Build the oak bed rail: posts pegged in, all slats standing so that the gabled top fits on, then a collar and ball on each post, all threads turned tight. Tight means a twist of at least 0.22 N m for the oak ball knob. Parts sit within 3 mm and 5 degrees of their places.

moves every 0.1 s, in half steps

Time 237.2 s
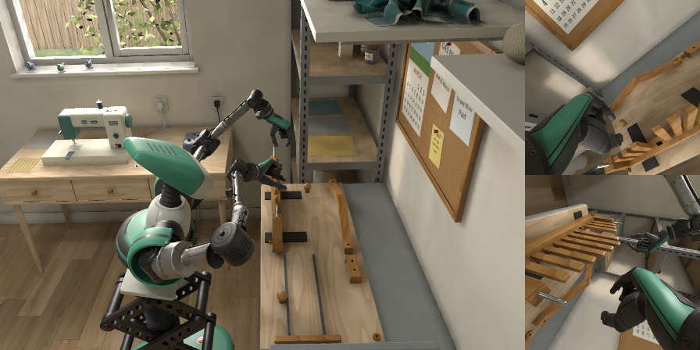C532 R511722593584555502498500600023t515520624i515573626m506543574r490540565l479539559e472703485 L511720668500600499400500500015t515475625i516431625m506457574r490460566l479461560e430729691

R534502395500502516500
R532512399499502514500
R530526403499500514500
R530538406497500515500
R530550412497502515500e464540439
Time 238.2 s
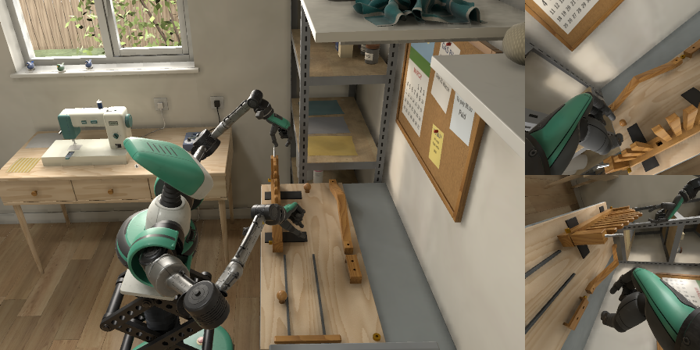C532 R524741549569572501499500600023t515520624i515573626m506543574r490540566l479539559e456724453 L511720668500600499400500500015t515475625i516431625m506457574r490460566l479461560e430729691

R504508489500500503500
R500502497
hold
hold
hold
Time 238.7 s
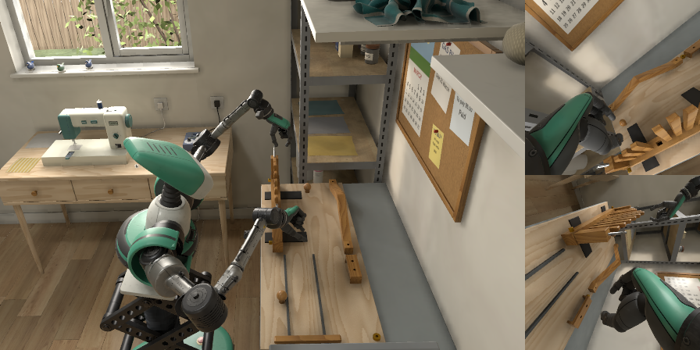C532 R525742547568573501499500600023t515520624i515573626m506543574r490540566l479539559e455724452 L511720668500600499400500500015t515475625i516431625m506457574r490460566l479461560e430729691

R500498500
B500506500
B500518499
B500532499
B500542499
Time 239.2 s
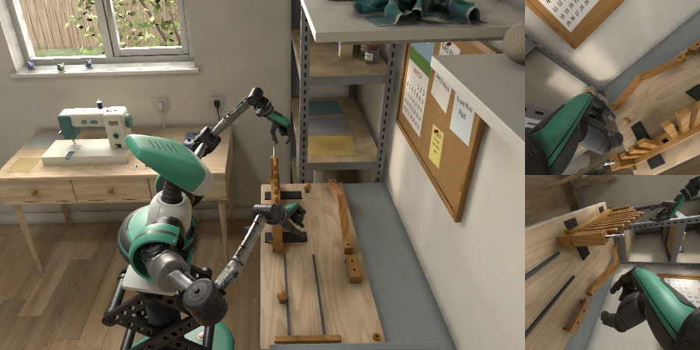C532 R525742555568573501499499600023t515520624i515573626m506543574r490540566l479539559e455724459 L511720676500600500400500500015t515475625i516431625m506457574r490460566l479461560e430729698

B500547499
B500544498
B500534498
B500520499
hold
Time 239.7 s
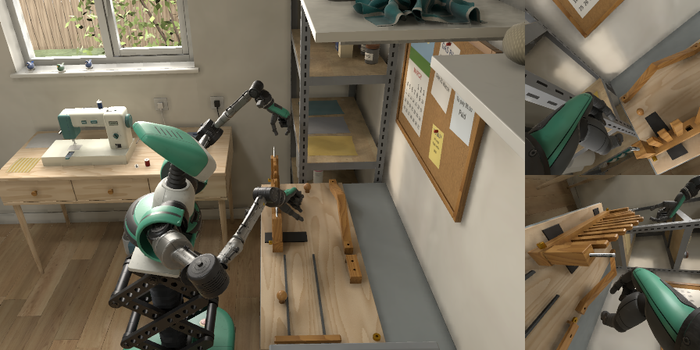C532 R525742575568573500500500600023t515520624i515573626m506543574r490540566l479539559e455724478 L511721696500600499400500501015t515475625i516431625m506457574r490460566l479461560e431729718

hold
hold
hold
hold
hold
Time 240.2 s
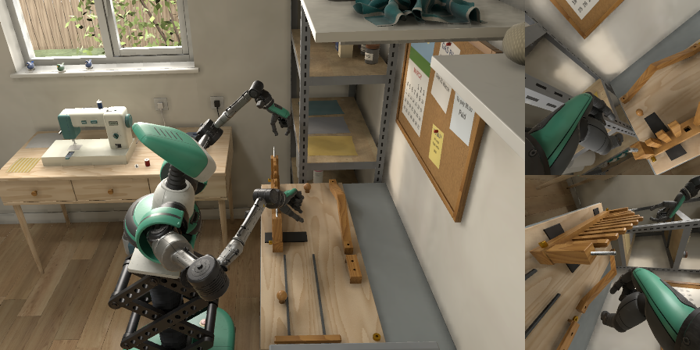C532 R525742573568573500499500600023t515520624i515573626m506543574r490540566l479539559e455724478 L511720695500600499400500501015t515475625i516431625m506457574r490460566l479461560e431729717

hold
hold
hold
hold
R504504489500500503500
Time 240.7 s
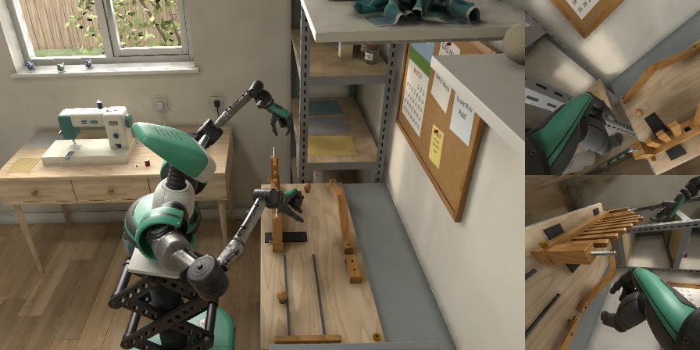C532 R525742573568573501499500600023t515520624i515573626m506543574r490540566l479539559e455724478 L511720694500600499400500501015t515475625i516431625m506457574r490460566l479461560e431729717

R507510471
R513518447501500507500
R519526426501500510500
R523532410500500513500
R525534403499500514500
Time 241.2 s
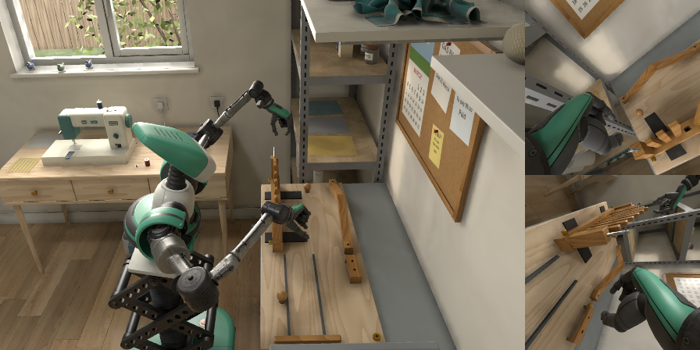C532 R529748555562579501499499600023t515520624i515573626m506543574r490540566l479539559e448730473 L511720694500600499400500501015t515475625i516431625m506457574r490460566l479461560e431729717

R525536400499500514500
R525538400500502516500e470512483
R525538397500502516500e477506488
R526536399499500514500
R526538399499500514500
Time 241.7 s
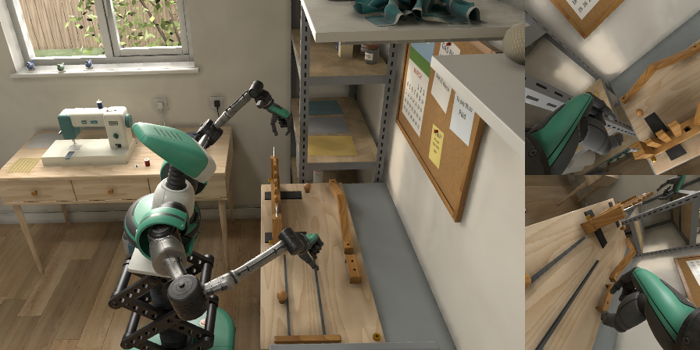C532 R535759528551586501500499600023t515520624i515573626m506543574r490540566l479539559e441733469 L511720694500600499400500501015t515475625i516431625m506457574r490460566l479461560e431729717

R526538399497500515500
R526538399497502515500
R525536400499502514500
R525536400499500514500
R526536399499500514500e534500518
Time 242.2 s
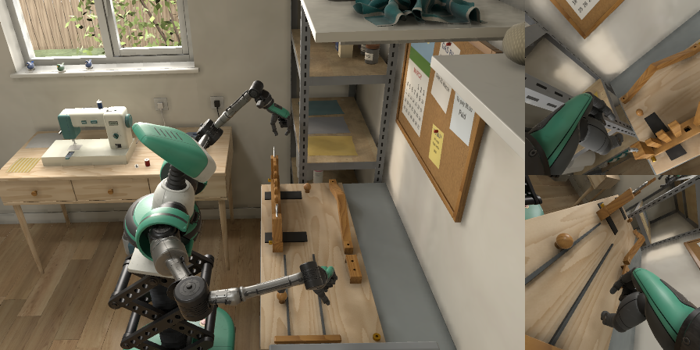C532 R541769500538592501500499600023t515520624i515573626m506543574r490540566l479539559e445736471 L511720694500600499400500501015t515475625i516431625m506457574r490460566l479461560e431729717

R526540399499502514500e546498524
R527538403499502514500e554500535
R524538417498500513500
R518534435498500510500
R509530458
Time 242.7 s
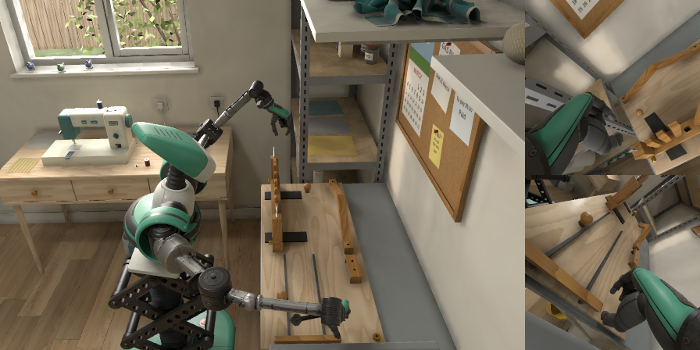C532 R547780478528596501500499600023t515520624i515573626m506543574r490540566l479539559e459737480 L511720694500600499400500501015t515475625i516431625m506457574r490460566l479461560e431729718

R504520480497502503500
R502508493
hold
R500498500500500500500
hold
R500500500
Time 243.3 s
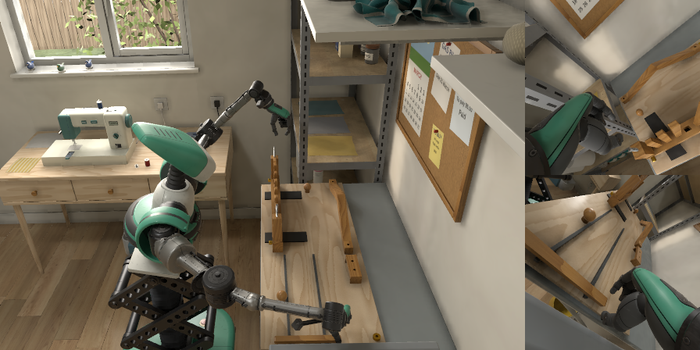C532 R547781477527596500501500600023t515520624i515573626m506543574r490540566l479539559e462737483 L511720694500600499400500501015t515475625i516431625m506457574r490460566l479461560e431729718

hold
hold
hold
R498520501t500505500i500494500
R498538501
R498532501t500505500i500493499
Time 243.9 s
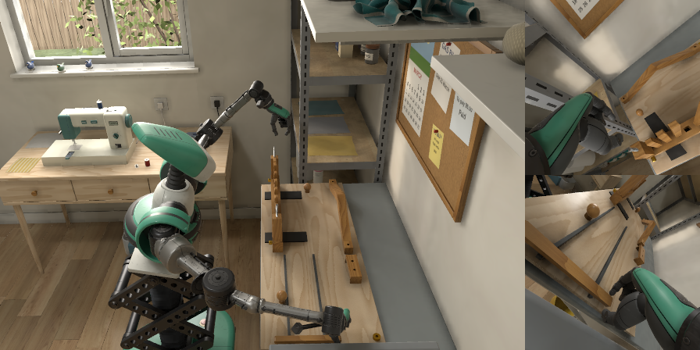C532 R547787477527596500501500600016t515524624i516568626m506543574r490540566l479539559e461739482 L511720694500600499400500501015t515475625i516431625m506457574r490460566l479461560e431729718

R500514500t500504500i500493499
Rt500504500i500494500
Rt500504500
Rt500504500i500496500
Rt500504500i501494500
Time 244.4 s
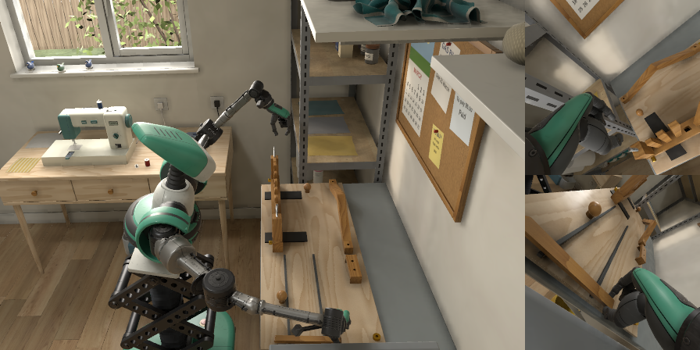C532 R547788477527596500501500600009t515529625i515562626m506543574r490540566l479539559e461740482 L511720694500600499400500501015t515475625i516431625m506457574r490460566l479461560e431729718

Rt500503499i500496499
R498498501t500507498i501492497m500500497r500500497l500500498
R497492500t500508498
R496484498t500510498i501491498m500500497r500500497l501500497
R492470499m500500497r500500497
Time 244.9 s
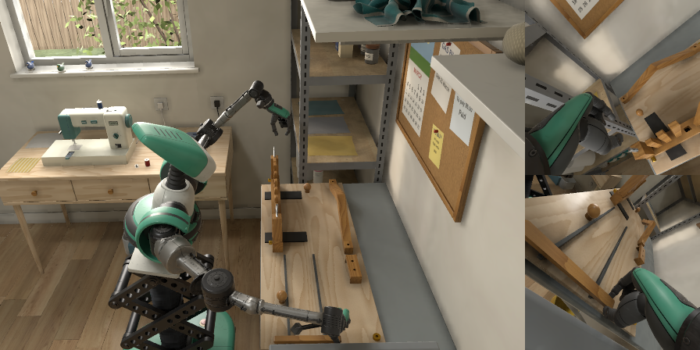C532 R546785477527596500501500600007t515530624i515560626m506544571r490540563l479539557e461739482 L511720694499600499400499501015t515475625i516431625m506457574r490460566l479461560e431729718

R486454502t501509498m500500497r500500497l501501497
R474436501i502490497m500500497r500500497
R466422500e460470471
R457414499500500497500m500500497r500501497l500500498
R450414500500498494500
